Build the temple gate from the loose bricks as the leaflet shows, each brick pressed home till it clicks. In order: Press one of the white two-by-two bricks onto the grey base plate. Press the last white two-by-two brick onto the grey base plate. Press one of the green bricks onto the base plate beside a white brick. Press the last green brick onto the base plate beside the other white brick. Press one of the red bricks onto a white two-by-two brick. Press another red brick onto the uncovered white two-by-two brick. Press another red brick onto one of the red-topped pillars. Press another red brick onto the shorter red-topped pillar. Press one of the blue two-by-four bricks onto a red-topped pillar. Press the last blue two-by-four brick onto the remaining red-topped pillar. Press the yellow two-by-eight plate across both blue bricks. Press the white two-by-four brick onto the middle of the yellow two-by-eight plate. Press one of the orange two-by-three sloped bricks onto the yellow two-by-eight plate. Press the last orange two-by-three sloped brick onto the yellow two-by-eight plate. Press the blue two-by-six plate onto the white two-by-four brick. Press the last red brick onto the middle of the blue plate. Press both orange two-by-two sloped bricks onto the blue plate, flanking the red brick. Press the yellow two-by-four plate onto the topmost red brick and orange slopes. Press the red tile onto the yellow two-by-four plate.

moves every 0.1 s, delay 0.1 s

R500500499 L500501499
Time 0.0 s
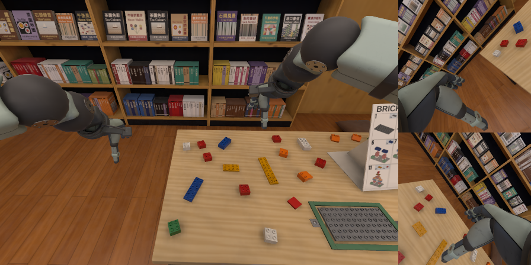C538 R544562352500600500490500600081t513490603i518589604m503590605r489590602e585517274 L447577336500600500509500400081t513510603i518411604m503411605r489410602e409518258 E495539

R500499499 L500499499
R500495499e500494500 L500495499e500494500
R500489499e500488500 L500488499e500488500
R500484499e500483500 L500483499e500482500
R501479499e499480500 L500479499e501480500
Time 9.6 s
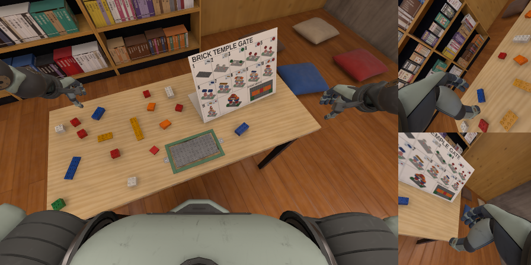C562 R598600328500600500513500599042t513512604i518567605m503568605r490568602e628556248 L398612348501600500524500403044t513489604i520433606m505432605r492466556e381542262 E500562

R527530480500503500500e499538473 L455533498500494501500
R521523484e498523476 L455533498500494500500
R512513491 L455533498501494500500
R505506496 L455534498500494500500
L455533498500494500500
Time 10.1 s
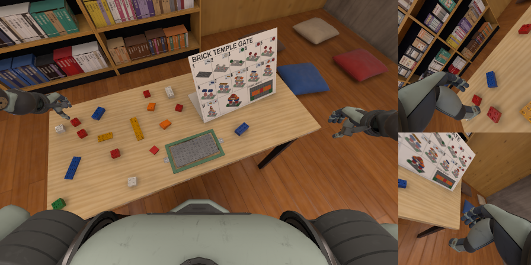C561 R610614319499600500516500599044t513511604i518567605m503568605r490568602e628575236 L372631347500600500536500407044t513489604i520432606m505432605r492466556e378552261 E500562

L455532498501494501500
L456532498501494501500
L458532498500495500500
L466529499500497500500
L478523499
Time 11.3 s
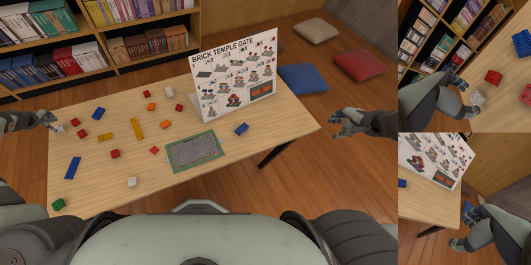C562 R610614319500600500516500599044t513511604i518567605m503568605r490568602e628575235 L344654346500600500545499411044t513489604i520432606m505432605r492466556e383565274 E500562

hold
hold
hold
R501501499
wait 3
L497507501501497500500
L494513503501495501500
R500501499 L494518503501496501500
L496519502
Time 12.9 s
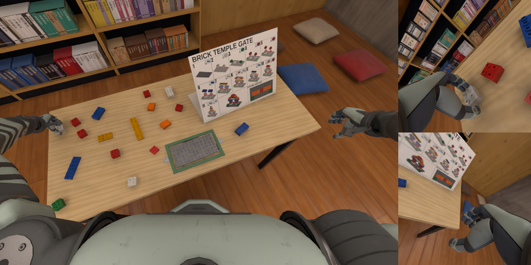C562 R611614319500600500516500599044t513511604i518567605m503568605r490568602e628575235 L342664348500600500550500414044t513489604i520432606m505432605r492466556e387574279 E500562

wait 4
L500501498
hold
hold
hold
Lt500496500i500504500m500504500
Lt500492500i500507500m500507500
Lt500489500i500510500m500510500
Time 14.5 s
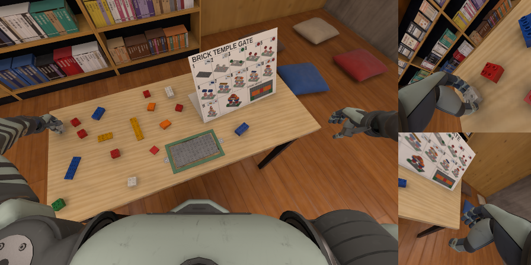C562 R610614319500600500516500599044t513511604i518567605m503568605r490568602e628575235 L342664347500600500550500414028t513482605i520441606m505440606r492466555e387574279 E500562

Lt502477492i499512497
Lt502476492i499514496m500513496r500500498
Lr500500498
Lr500500498
hold
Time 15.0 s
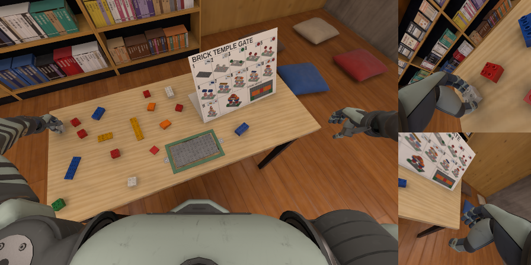C562 R610614319500600500516500599044t513511604i518567605m503568605r490568602e628575235 L342664347500600500550500414026t513480604i520441605m505441605r492466552e387574279 E500562

L501495499r500500498
L502485499
L512478497
L529477494r500499498
L544483491e486475473
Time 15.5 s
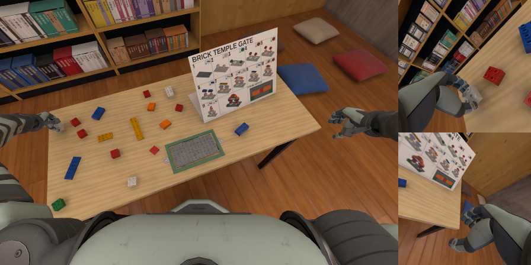C562 R611614319500600500516500599044t513511604i518567605m503568605r490568602e628575235 L344658347500600500550501414026t513480604i521441605m506441605r492466549e385568276 E500562

L552492489500501500500e489485475
L555498488500502499500
L556500489500502499500r500499499
L556501489499502500500
L555501488499502500500
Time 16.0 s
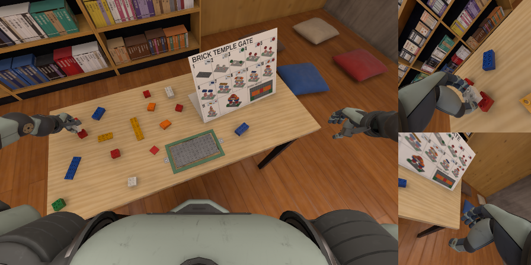C562 R611615319500600500516500599044t513511604i518567605m503568605r490568602e628576235 L370654342500600501549501413026t513480604i521442605m506441605r492465547e379560266 E500562

L555501488500502499500
L555500489500502499500
L555500489500502500500
L554501489e514495524
L554501488500501500500e518499531
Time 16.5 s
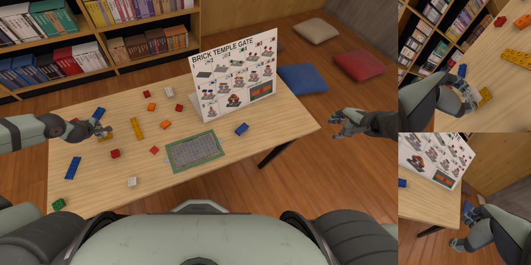C562 R610615319500600500516500599044t513511604i518567605m503568605r490568602e628576235 L400654336499600501546501411026t513480604i521442605m506441605r492464547e382556272 E500562

L554501488500502500500
L555500489
L554500489500502500500
L554500490
L554500490500501500500t503475491
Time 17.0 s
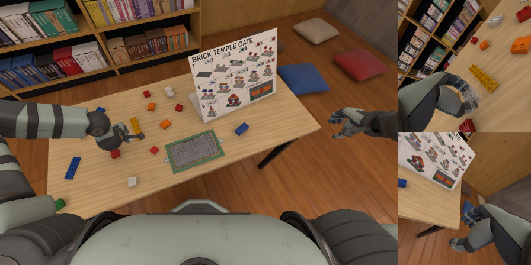C562 R610614319500600500516500599044t513511604i518567605m503568605r490568602e628575235 L429653330499600501543501410026t513480604i521442605m506441605r492464547e398556292 E500562

L555501489500501499500e568503539
L555501489500501500500e580495532
L554500488500501500500e590490523
L554500489500501500500e589485510
L553501489500501500500e585486498
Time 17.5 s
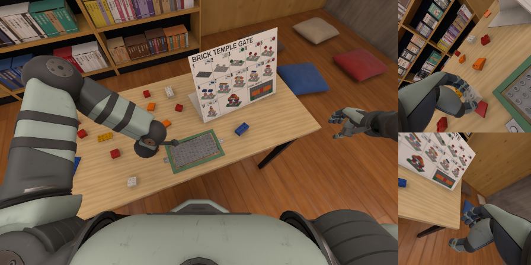C562 R610615319500600500516500599044t513511604i518567605m503568605r490568602e628576235 L459654324500600501540501408026t513480604i521441605m506441605r492464547e437555311 E500562

L550504490500501500500e570493492
L540507492e547503492
L525511494
L512511497
L504506499
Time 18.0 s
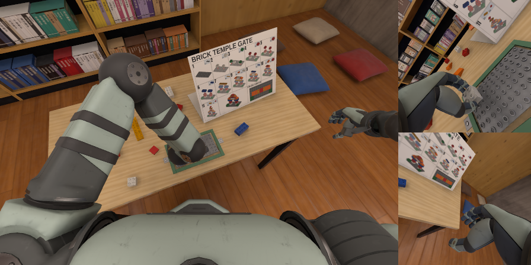C562 R610615319500600500516500599044t513511604i518567605m503568605r490568602e627575235 L482656319500600500539500408026t513480604i521441605m506441605r492464547e468553309 E500562

hold
hold
hold
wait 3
L503503495499500501500t504472490i497515496m499514494
L506506492498499502500m499515494
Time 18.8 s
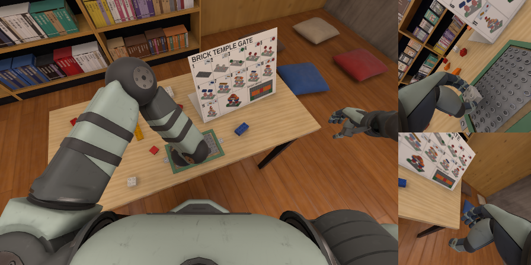C562 R610614319500600500516500599044t513511604i518567605m503568605r490568602e627575235 L483657319500600500539500408026t513480604i521441605m506441605r492464547e469555309 E500562

L505509494498499502500t504472489
L502511497
L500510499
L500506500
L499503501
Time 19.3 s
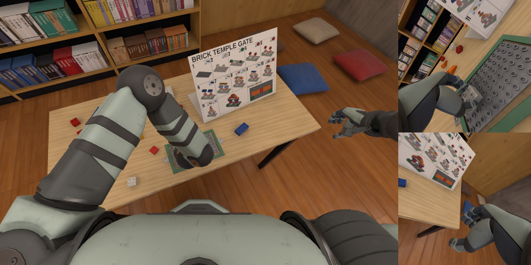C562 R610614319500600500516500599044t513511604i518567605m503568605r490568602e627575235 L485662317497600498540499408026t515480604i519441605m505442605r492464547e473558308 E500562

L497502501t501472489i499516495
L496502499
L497502496
L500502495
L502502496
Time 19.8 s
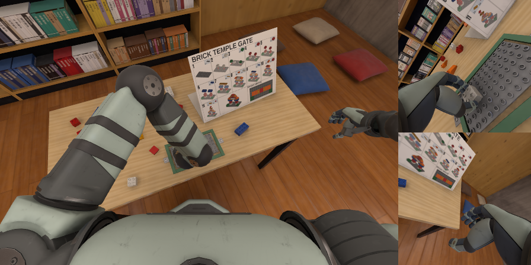C562 R610615319499600500516500599044t513511604i518567605m503568605r490568602e627575235 L485662317498600498540499408026t515480604i519441605m505442605r492464547e472559309 E500562

L503502499t500472490m499513495
L502502501
L499502502
L497502501
L497502500
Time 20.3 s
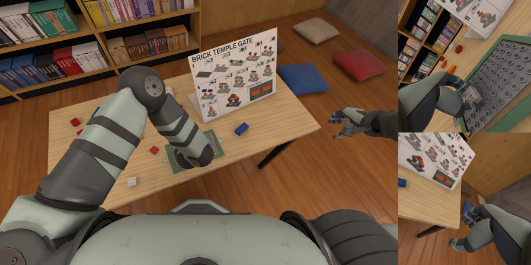C562 R610614319499600500516500599044t513511604i518567605m503568605r490568602e627575235 L485662317497600498540499408026t512480604i519442605m505442605r492464547e473559309 E500562

L497502498
L498503498
L499504498
L500506499
L500508499
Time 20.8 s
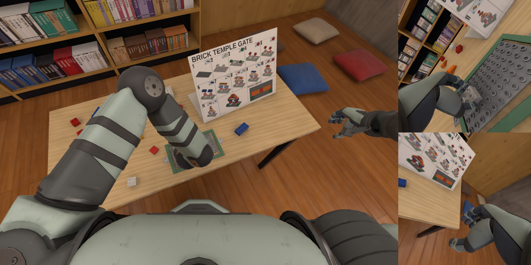C561 R610614319500600500516500599044t513511604i518567605m503568605r490568602e627575235 L485662317497600498540499408026t512480604i519442605m505442605r492464547e473559309 E500562

L499509498
L499508498
L499509498
L499510498
hold
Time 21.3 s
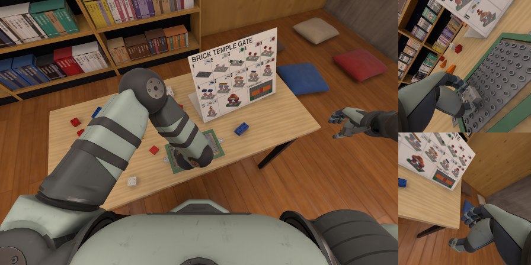C561 R610615319499600500516500599044t513511604i518567605m503568605r490568602e627576236 L485663318497600499540500408025t512480604i519442605m504442605r492464547e473560309 E500562

hold
L499507498
L499505498
L499505498
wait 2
L500503498t502484496i500507498m500507498
L500502498t500501500i500501500m500501500
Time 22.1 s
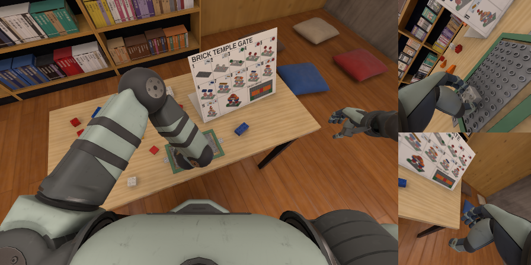C561 R610614319499600500516500599044t513511604i518567605m503568605r490568602e627575235 L485663317497600498540499408026t512480604i519442605m504442604r492464547e473560309 E500562

L499502498i500499500m500500499
L499501498m500499500
Lt500500499i500499500
L499498499i500499500m500499500
L496490500t500504500i500495500m500495500
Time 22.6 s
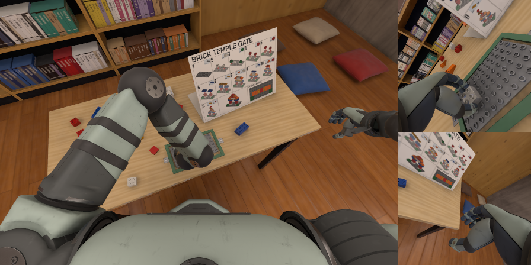C562 R610614319499600500516500599044t513511604i518567605m503568605r490568602e627575235 L485663317498600498540499408030t512483604i519440605m504440605r492464547e473560308 E500562

L489482500t501509500i500491500m500491500r500501504
L473482500501503500500t501507500r500502505
L457486501500507500500t501504500i500496500m501497500r500502506e459482508
L447492502500510499500t500500501r500501505
L445497501500512499500
